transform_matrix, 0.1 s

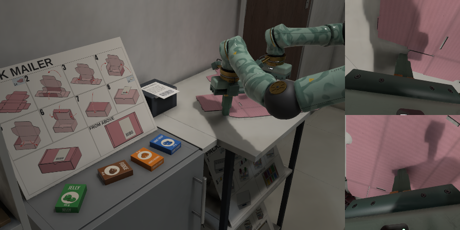R 534 -15 15, 0 0 -100, 100 -1 0, 0. L 585 198 13, 3 3 -100, -59 -81 -4, 0. Base. Camera 72 1045 542, 58 -65 -49, -75 -66 -1
right matrix: 0.008 1.000 -0.005 0.534 1.000 -0.008 -0.003 -0.015 -0.003 -0.005 -1.000 0.015; gripper: 0.000
left matrix: 0.807 -0.590 0.035 0.585 -0.590 -0.807 0.027 0.198 0.012 -0.042 -0.999 0.013; gripper: 0.000
base: 0.000 0.000 0.000

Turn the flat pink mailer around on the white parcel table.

right matrix: 0.009 1.000 -0.004 0.534 1.000 -0.009 -0.006 -0.014 -0.006 -0.004 -1.000 0.012
left matrix: 0.840 -0.542 0.026 0.569 -0.542 -0.840 0.029 0.199 0.006 -0.038 -0.999 0.011
